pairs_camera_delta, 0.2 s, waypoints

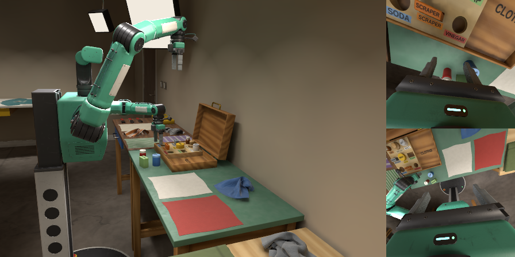R -82 -309 1446, -3 97 23, 29 23 -93, 110. L -227 85 1856, -4 97 24, 53 22 -82, 68. Base. Camera 648, 3 -97 -24

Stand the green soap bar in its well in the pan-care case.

R: position x=+0 y=+0 z=+0 | L: position x=-21 y=+9 z=-41 rotation rx=-0.3 ry=-1.9 rz=-0.5 | base forward=+0 left=+0 turn_left=+0.0
